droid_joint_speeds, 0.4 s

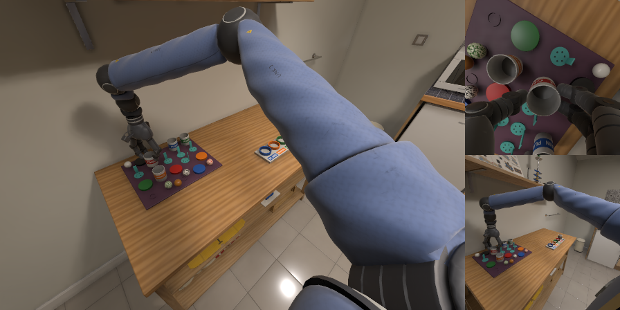R joints 108 7 -117 78 -70 22 118, 870 53 91, 0 -1 -100, 74 67 -1, 44, tips 0 -34 177, 15 32 178, -15 33 178. Torso joints 622. Base. Head -24 40. Camera 136 -38 627, 70 -31 -64, -41 -91 0

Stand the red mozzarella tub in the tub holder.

[0.09, 0.00, 0.01, -0.01, -0.04, 0.08, -0.02, 0.81, 0.000, -0.009, 0.001, 0.000, 0.003, -0.002, 0.000, 0.006, 0.000, 0.001, 0.000, 0.000, 0.000, 0.00, 0.00]
